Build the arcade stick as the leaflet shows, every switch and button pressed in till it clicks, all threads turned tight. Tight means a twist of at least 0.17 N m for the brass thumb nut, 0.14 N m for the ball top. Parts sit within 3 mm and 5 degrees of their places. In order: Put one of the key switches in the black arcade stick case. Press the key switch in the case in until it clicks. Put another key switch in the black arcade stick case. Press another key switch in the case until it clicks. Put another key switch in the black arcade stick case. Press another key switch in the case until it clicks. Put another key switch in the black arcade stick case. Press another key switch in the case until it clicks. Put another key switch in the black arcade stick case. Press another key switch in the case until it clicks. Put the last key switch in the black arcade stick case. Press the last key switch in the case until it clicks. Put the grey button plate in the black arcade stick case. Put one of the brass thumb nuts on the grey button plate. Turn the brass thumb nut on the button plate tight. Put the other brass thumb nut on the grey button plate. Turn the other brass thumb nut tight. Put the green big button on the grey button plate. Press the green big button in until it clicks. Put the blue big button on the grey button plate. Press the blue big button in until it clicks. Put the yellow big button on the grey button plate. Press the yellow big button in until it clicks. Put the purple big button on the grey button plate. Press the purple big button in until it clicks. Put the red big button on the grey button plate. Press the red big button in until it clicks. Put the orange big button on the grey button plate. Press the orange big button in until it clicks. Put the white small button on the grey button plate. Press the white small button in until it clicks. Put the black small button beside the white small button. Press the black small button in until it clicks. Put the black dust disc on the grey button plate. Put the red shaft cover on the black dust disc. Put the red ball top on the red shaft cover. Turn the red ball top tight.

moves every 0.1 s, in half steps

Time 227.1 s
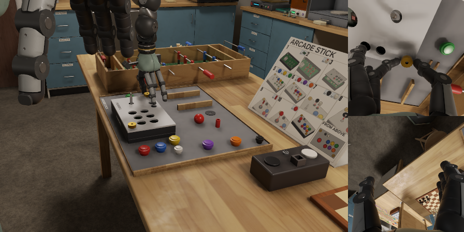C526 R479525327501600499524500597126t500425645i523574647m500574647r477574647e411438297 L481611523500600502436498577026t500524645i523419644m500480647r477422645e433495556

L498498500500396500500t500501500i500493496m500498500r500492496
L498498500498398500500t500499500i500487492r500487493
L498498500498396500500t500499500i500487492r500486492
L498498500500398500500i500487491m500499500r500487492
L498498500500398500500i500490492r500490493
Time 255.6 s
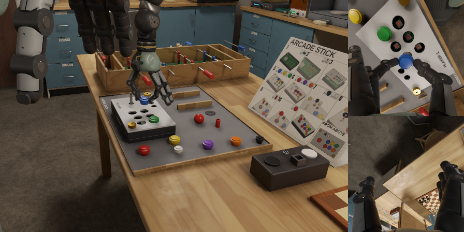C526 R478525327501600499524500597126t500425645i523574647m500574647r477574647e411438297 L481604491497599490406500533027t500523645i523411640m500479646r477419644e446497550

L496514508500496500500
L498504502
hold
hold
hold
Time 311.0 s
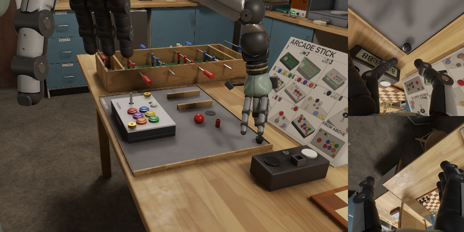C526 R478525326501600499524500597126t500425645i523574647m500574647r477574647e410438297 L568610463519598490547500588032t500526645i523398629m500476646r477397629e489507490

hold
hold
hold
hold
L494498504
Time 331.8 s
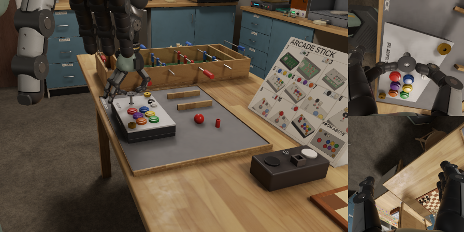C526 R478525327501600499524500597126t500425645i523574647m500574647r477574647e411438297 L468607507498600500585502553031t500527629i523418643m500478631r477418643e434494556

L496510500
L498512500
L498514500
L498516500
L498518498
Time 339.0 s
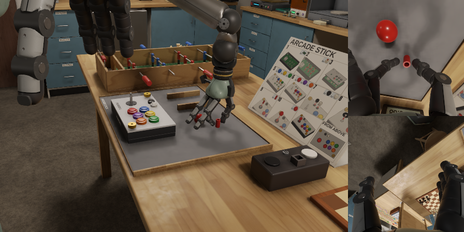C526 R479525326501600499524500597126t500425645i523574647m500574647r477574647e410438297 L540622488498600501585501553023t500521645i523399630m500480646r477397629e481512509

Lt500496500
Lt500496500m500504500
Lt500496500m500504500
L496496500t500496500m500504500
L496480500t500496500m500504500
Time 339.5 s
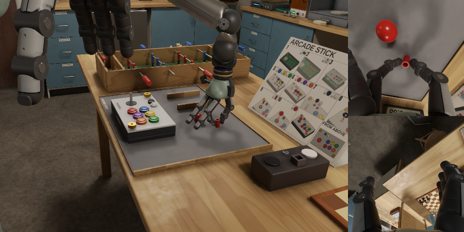C526 R479525327501600499524500597126t500425645i523574647m500574647r477574647e410438297 L540622488498600500585502553013t500516645i523399630m500485646r477397629e481513510

L498460500t500499500i500499499m500501500
L496436500t500497499i500501500m500506498r500501501
L492416501t500494497i500503503m500511495r500505504
L478408507t500493497i500506505m500513495r500507506
L457410511t500491497i500506505m500513495
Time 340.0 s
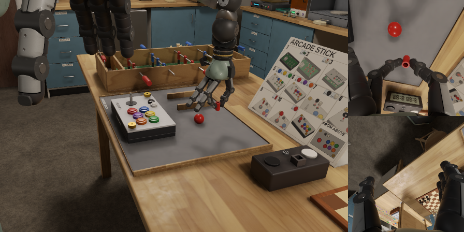C526 R479525326501600499524500597126t500425645i523574647m500574647r477574647e410438297 L538604488499600500585501553010t500515645i523403634m500487646r477401633e479504519

L431434518500500500500t500492497i500507505r500506505e464464564
L408458526r500506505
L398480528i500504502r500506505
L396492528
L394500529
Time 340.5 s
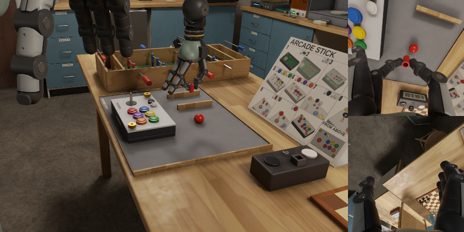C526 R478525327501600499524500597126t500425645i523574647m500574647r477574647e410438297 L516593495500600500585500553009t500514645i523415642m500487646r477410639e463498538

L396500528
L396498528
L394498527
L394498527
L396500528
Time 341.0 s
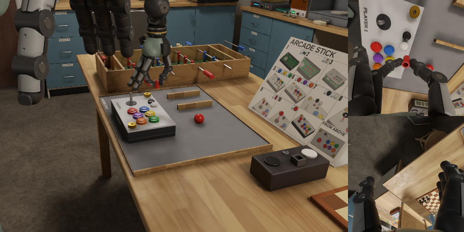C526 R479525327501600499524500597126t500425645i523574647m500574647r477574647e411438297 L488593503500600501585500553009t500514645i523416643m500487646r477412641e443494552

L402500526
L412500525
L437510516
L461520508
L482514503
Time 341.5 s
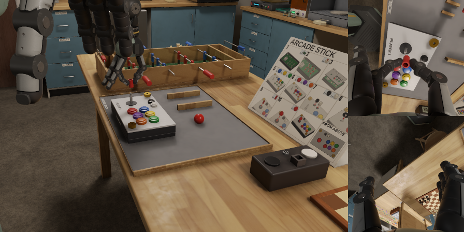C526 R478525327501600499524500597126t500425645i523574647m500574647r477574647e411438297 L468596508500600501585500553009t500514645i523416643m500487646r477412641e428490558

hold
hold
L498498500
L498500500
L500504500
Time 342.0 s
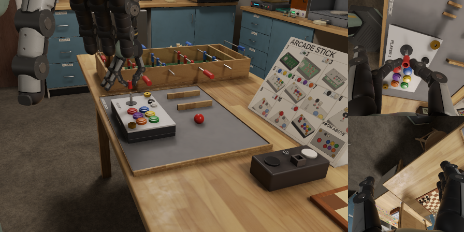C526 R478525327501600499524500597126t500425645i523574647m500574647r477574647e411438297 L468597508500600501585500553009t500514645i523416643m500487646r477412641e428490558

L500510500
L500514498
L500512496
L500510496
L500508496
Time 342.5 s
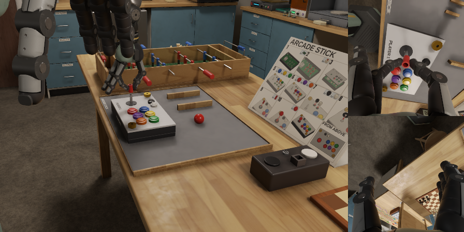C526 R479525327501600499524500597126t500425645i523574647m500574647r477574647e411438297 L468600508499600501585500553009t500514645i523416643m500487646r477412641e430491557

L500510496
L498510498
L496512500
L498512500
L498514500
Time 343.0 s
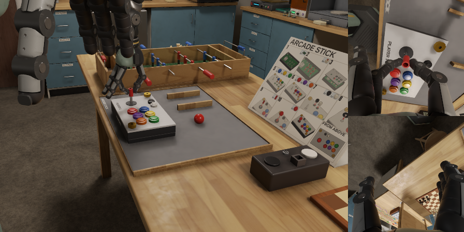C526 R479525327501600499524500597126t500425645i523574647m500574647r477574647e411438297 L468603508499600501585500553009t500514645i523416643m500487646r477412641e432492557

L498514500
L498516500
L498518500
L498516500
L498512500
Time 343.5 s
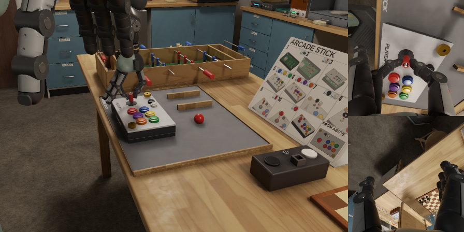C526 R479525327501600499524500597126t500425645i523574647m500574647r477574647e411438297 L468608508499600501585500552009t500514645i523416643m500487646r477412641e433494556

hold
hold
hold
L498500500t500496498i500498499m500506498r500499500
L498502498t500499500i500499500m500501500
Lt500501500m500499500
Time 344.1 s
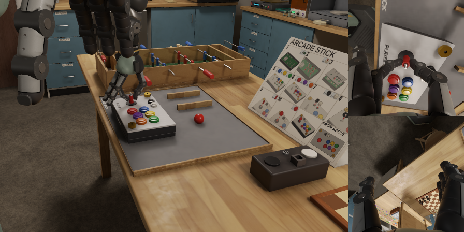C526 R478525327501600499524500597126t500425645i523574647m500574647r477574647e411438297 L468609508500600501585500552010t500515645i523416643m500487646r477412641e434494556

Lt500501500
L498498500t500501500i500501500m500499500r500502501
L498494500t500502500i500499500m500499500r500501501
L500476500t500506500i500497498m500495500r500498499
L504456498t500509500i500489493m500491500r500490493
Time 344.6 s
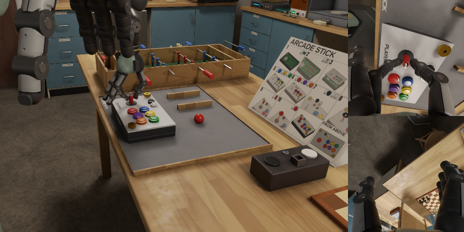C526 R479525327501600499524500597126t500425645i523574647m500574647r477574647e411438297 L469607508500600501585500552016t500518645i523415642m500484646r477412641e433493556

L518446493500494500500t500511500i500488492m500489500r500489492
L539450488502486500500t500510500i500490493m500490500
L559468486502476500500i500494495r500493494
L573486483500468500500i500495496
L583496479500464500500r500496496e568514470
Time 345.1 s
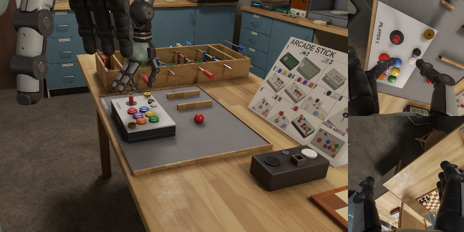C526 R478525327501600499524500597126t500425645i523574647m500574647r477574647e411438297 L481598505500600500575500566040t500529645i523403634m500472646r477400632e439494554

L587498479502464500500
L593496480502464498500t500501500i500496496
L590498478500464498500
L592498478500462498500i500497497
L590498478502462498500
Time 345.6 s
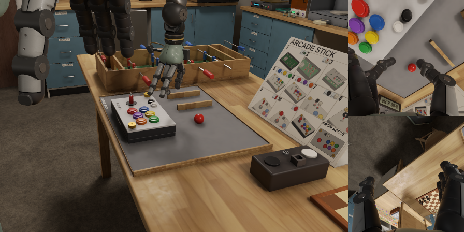C526 R479525327501600499524500597126t500425645i523574647m500574647r477574647e411438297 L506598499500600500547500588041t500530645i523401632m500471646r477398629e457498544

L581500479502464500500
L571506482502466498500
L555524487502476498500
L543542489500486498500i500496496
L524548494
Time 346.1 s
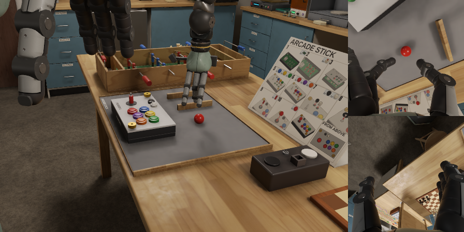C526 R479525326501600499524500597126t500425645i523574647m500574647r477574647e411438297 L523602495500600501524499597041t500531645i523400632m500471646r477398629e469503532

L508544499
L500526500
hold
hold
hold
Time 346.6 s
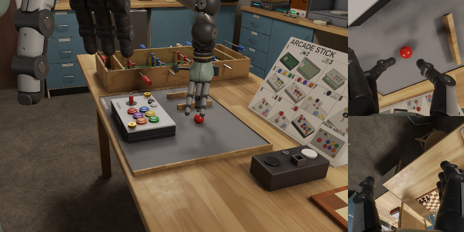C526 R478525327501600499524500597126t500425645i523574647m500574647r477574647e410438297 L526610495500600501523499597041t500531645i523400632m500471646r477398629e470506530

L498514498
L498532498e513508483
L498542498e511514481
L498540500
L496536500
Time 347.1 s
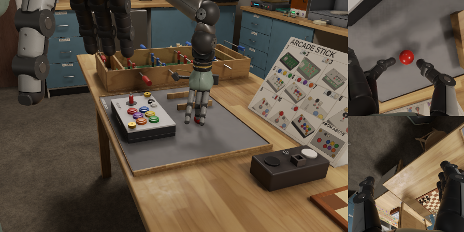C526 R479525326501600499524500597126t500425645i523574647m500574647r477574647e411438297 L526618495500600501523499597041t500531645i523400632m500471646r477398629e472509527

L498524500
L498512500
L498502500
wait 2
L498498500t500498500i500497497m500501500
L498500500t500495500m500505500
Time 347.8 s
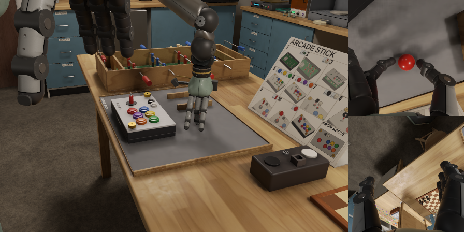C526 R479525327501600499524500597126t500425645i523574647m500574647r477574647e411438297 L526622495500600501523499597041t500530645i523400632m500471646r477398629e472510526

hold
Lt500495500m500505500
Lt500495500m500505500
L498496500t500495500m500505500
L498480500t500498499m500503499
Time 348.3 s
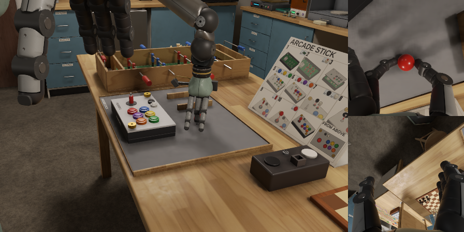C526 R479525327501600499524500597126t500425645i523574647m500574647r477574647e411438297 L526622495500600501523499597030t500525645i523401632m500477647r477398629e472510526

L498460498t500494498i500498498m500509497r500503503
L498436498t500491497i500502501m500515495r500505505
L494420500t500489496i500505504m500516494r500506505
L482406503t500489497i500505504m500517495r500506505
L468408506500494502500i500504503r500506505
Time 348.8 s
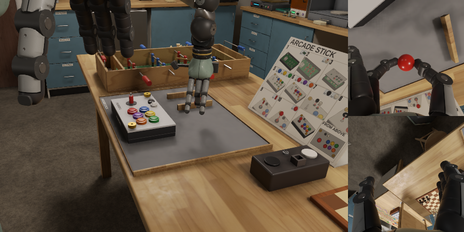C526 R479525327501600499524500597126t500425645i523574647m500574647r477574647e411438297 L525605495501600501523499597028t500524645i523408638m500478646r477403634e469503532

L455428509500472502500t500489497i500503502r500507505
L445452511500448502500
L437474512500430500500r500505504
L427486515500418500500i500502501r500506503
L417494517500416502500
